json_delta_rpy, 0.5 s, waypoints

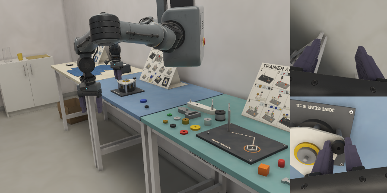R 567 -526 103, 0 0 -100, 88 -47 0, 24. L 379 340 172, 0 0 -100, 100 -1 0, 67. Base. Camera -188 1470 601, 26 -92 -30, -97 -25 -7

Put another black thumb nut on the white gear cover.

{"right": {"position": {"x": 0.0, "y": 0.0, "z": -4.0}, "rotation": {"roll": 0.1, "pitch": 0.0, "yaw": -12.5}, "grip": 0.00}, "left": {"position": {"x": 0.3, "y": 0.0, "z": -0.1}, "rotation": {"roll": -0.3, "pitch": 0.1, "yaw": 0.4}}, "base": {"forward": 0.2, "left": 0.2, "turn_left": 0.0}}
